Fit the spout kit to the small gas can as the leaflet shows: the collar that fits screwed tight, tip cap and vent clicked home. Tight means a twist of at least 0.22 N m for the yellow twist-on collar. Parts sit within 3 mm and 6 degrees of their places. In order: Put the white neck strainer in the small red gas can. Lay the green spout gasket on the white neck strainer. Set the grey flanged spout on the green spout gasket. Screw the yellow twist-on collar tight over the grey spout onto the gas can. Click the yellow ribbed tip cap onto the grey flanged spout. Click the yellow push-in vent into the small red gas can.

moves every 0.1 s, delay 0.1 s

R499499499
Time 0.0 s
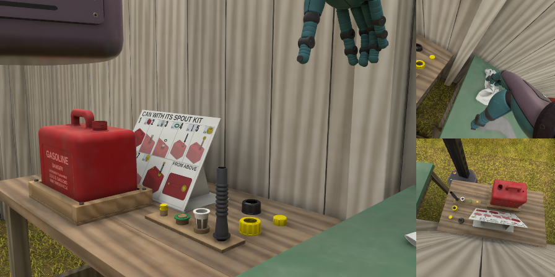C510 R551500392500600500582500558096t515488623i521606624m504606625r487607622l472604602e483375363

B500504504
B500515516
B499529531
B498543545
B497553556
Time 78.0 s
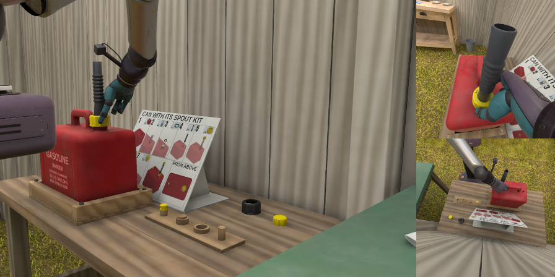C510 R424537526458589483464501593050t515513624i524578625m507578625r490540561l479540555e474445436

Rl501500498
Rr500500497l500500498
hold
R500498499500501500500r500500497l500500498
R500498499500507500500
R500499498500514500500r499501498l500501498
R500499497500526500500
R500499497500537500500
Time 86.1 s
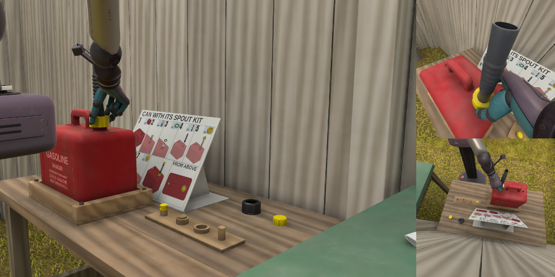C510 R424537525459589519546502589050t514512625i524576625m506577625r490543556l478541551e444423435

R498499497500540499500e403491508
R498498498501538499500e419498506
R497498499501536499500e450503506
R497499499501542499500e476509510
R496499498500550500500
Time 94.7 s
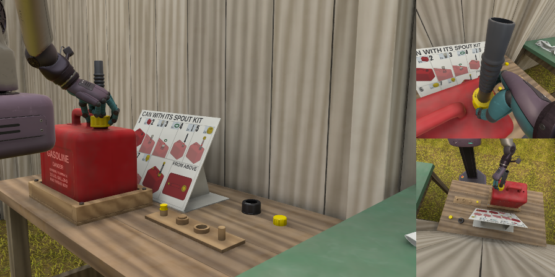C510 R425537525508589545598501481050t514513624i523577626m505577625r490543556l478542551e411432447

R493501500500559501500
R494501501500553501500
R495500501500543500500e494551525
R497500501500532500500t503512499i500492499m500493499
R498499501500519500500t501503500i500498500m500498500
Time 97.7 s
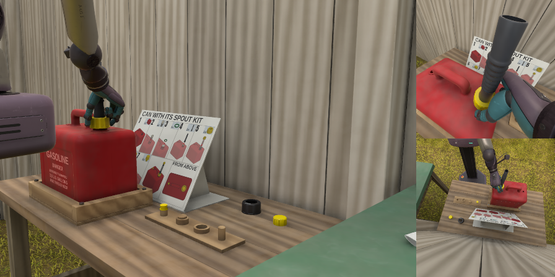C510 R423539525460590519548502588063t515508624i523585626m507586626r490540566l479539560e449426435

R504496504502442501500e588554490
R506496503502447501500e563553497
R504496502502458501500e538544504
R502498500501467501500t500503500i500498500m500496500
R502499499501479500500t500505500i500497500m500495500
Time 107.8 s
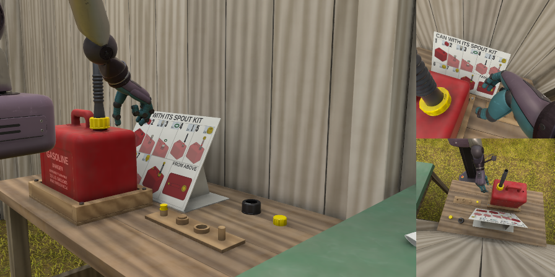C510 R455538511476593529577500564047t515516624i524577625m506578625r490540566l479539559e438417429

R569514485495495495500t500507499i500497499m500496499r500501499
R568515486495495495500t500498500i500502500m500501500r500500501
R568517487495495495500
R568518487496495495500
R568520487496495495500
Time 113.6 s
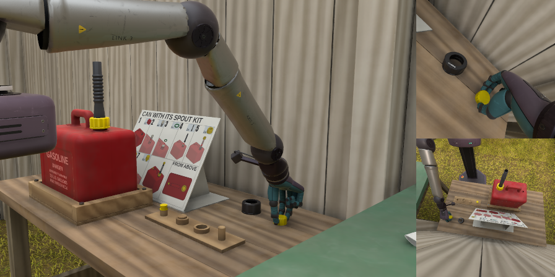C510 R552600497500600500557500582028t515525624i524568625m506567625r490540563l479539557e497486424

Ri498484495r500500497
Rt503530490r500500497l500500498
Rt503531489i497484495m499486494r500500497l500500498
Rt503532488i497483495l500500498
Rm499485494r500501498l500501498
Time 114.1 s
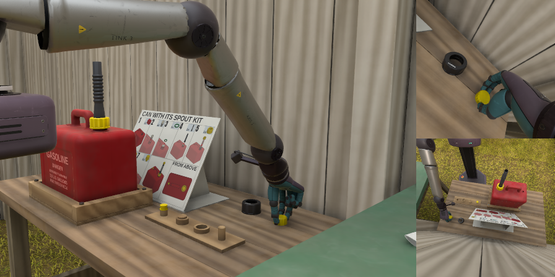C510 R552600497500600500557500582027t515525624i524567625m506567625r491540559l479540553e497486424

R499494500t504533487i497482494
R499486500t504534487r499501499l500501499
R497472501i497481494m500484494r499501499l500501499
R493458501t504535486i498480493m500484493
R487446503t504536485r500501499l500501499
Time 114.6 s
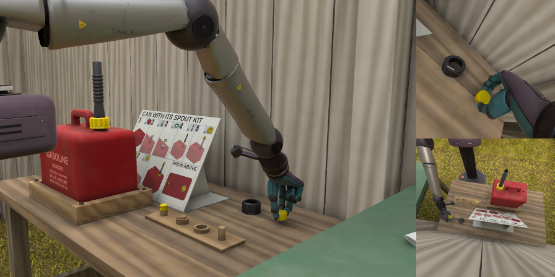C510 R551593498500600500557500582027t515525624i524567625m506567625r490541557l478541551e497479424

R478439505m500483493r500501499
R470437507t504539483i496479492m499482492
R464438508m499482492r500501499
R460440509
R457442510
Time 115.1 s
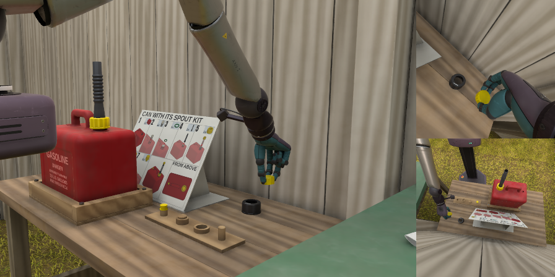C510 R539568500501600500557499582027t515526624i523567625m505567625r490542556l478542551e488453426

R454444511
R452446511
R450448512
R448449512
R447450512
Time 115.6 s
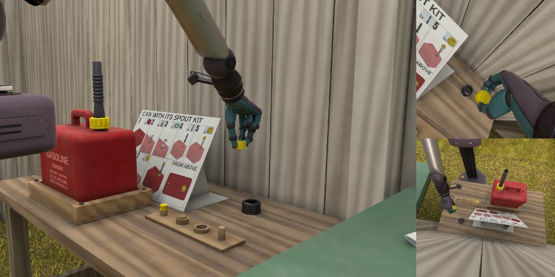C510 R520546505500600500557500582027t515526624i523567625m505567625r490543556l478542551e469432429

R447451512
R446453512
R446454513
R445455513
R444455513
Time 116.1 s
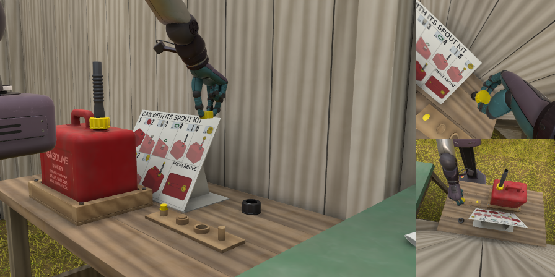C510 R497527510500600500557500582027t515526624i523567625m505567625r490543556l478542551e445418429

R443456513
R443457513
R443458514
R442459514e453489488
R441459514
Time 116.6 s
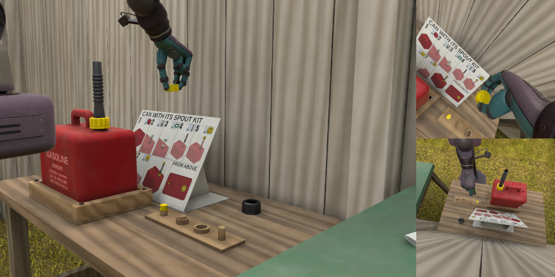C510 R473509515500600500557500582027t515526624i523567625m505567625r490543556l478542551e425411423

R441460513t503538484i497478492
R440461514
R440463514
R440465514
R441468513
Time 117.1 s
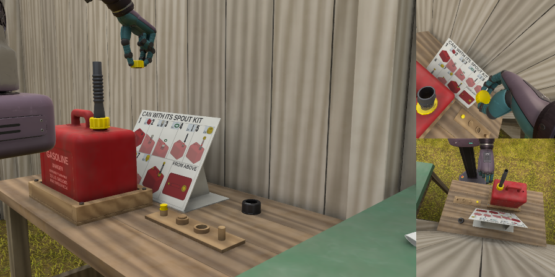C510 R448494521500600500557500582027t515525624i523567625m505567625r490543556l478542551e411409417

R448473512
R458481509
R472489505
R485494502
R494497500
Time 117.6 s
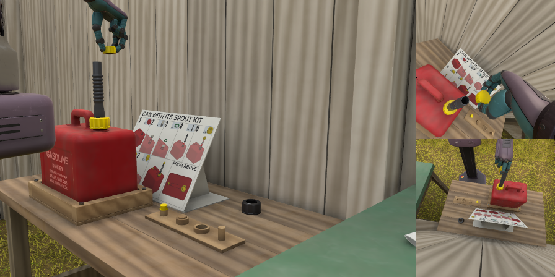C510 R432486524500600500557500582027t515525624i523567625m505567625r490543556l478542551e405409416

hold
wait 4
R501500497
hold
hold
hold
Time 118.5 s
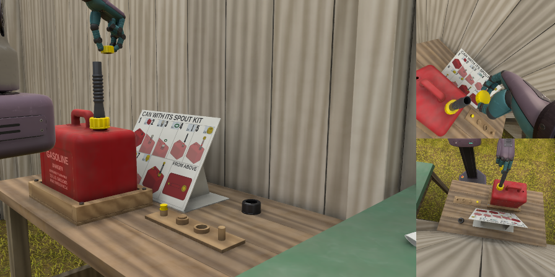C510 R432486524500600500557500582027t515525624i523567625m505567625r490543556l478542551e405409415

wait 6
R492502500501500501500
R484504501t502538484i498477492m501483493
R478508501501500502500
R479510501501500502500
R486512500
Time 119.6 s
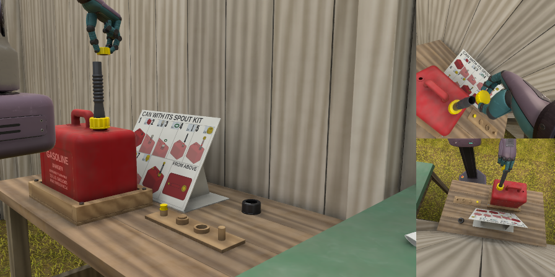C510 R427488525499600501557500582027t512526624i524567625m506567625r490543556l478542551e403410416

R493512499t507538484
R497513498
R499512498
R500509498
hold
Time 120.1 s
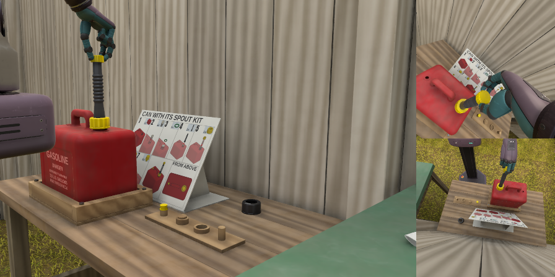C510 R424494525498600501557501582027t512526624i524566625m506568625r490543556l478542551e401411417

Rt508538484m499481492
hold
hold
R500503499
R500506499
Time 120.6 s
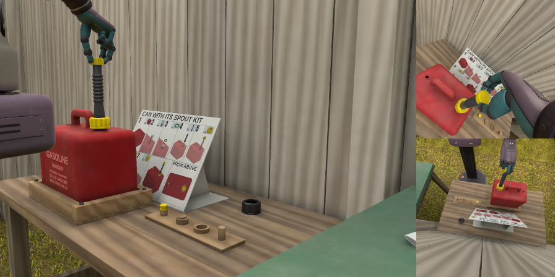C510 R424494525498600501557500582027t513526624i524567625m506567625r490543556l478542551e401411417

R500509499t508538484i496478491
R500510498
hold
hold
R500504498m500484493
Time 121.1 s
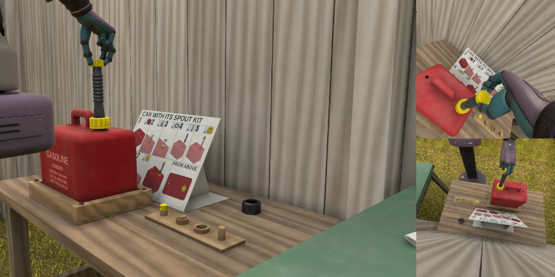C510 R424496525498600502557500582027t515525624i523567625m506566624r490543556l478542551e401411418

R500501498
R500497498
R500494498
R500494498
hold
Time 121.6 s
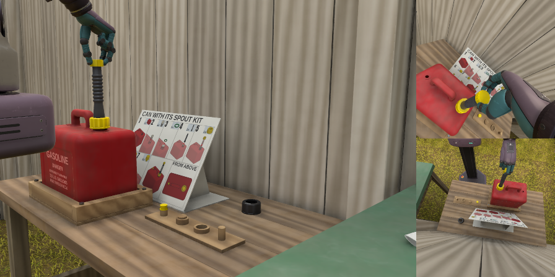C510 R424495525498600501557500582027t517525624i523567625m506566624r490543556l478542551e401411417

hold
Rt503539483
R501496499
hold
Rt501521494i499488497m500492497
Rt501500500i500499500m500499500
Rt500498500i500502500m500502500
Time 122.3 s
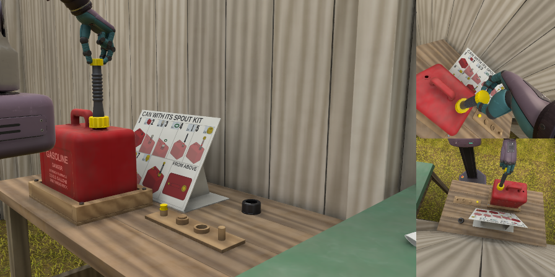C510 R424495525498600501557500582028t517524624i524567625m506567625r490543556l478542551e401411417

Rt500496500i499504500m500504500
Rt499490499i499511500m500511500r500499502l500499501
Ri500511500m500512500r500498506l501497503
R500500498t499495500i501506500m500507500r500499505l500499504
Rt499500500i501500500m500501500r500499503l500499503
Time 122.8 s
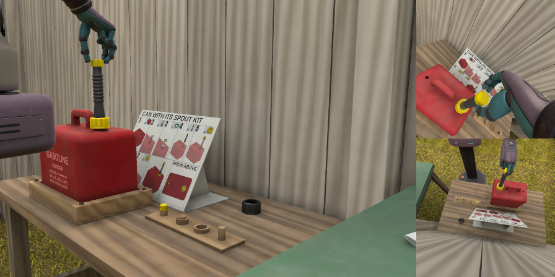C510 R424494525498600501557500582050t516514624i523579625m506578625r490541559l478540553e401411417

Rr500500502l500499506
Rt499502500i500499500r500500502
Rr500500502
Rr500500502
Rr500500502
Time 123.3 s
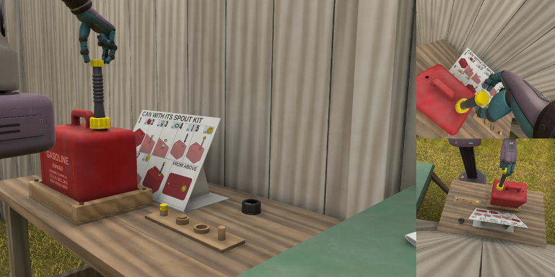C510 R424494525498600501557500582047t515516624i524578625m506578625r490541564l478539559e401411417

Rr500500502
R500498498r500500502
R501491498
R501482498
R503474498
R506473496t500505500i500495500m500496500
R516489491500497499500
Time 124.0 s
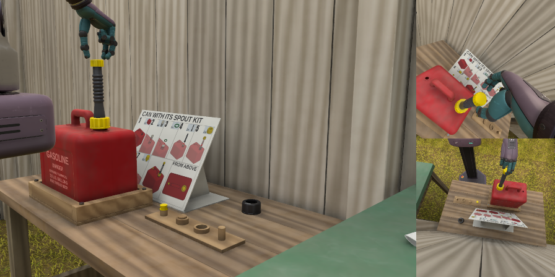C510 R424489525498600501557500582047t515516624i524578625m506578625r490541566l478539559e403409415

R527510487500495499500m500495500
R536531483499493498500t500504500i500496500m500496500
R539544483499492498500t500499500i500500501m501500500
R537552482499492498500t501510498i499495499m500496499r500500499l501501499
R535556483500491498500t500502500i500499500m500499500r500500501l501500500
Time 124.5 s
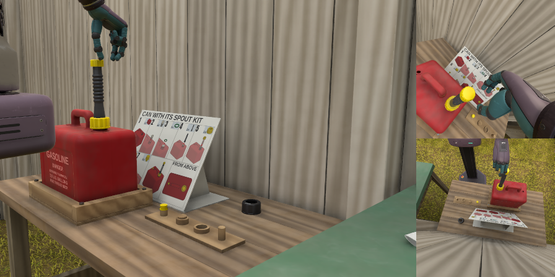C510 R436497520500600500550500586036t515521624i524572626m506572625r490541566l478539559e409409416

R534557483500491498500t500509499i500494499m500495499r500500499l501500499
R533558484500491498500t499496501i500501500m500501501r500500501l500500501
R532559485499491498500t500497501i500501500m500501501
R531560485500492498500t500496501
R530560486500491498500
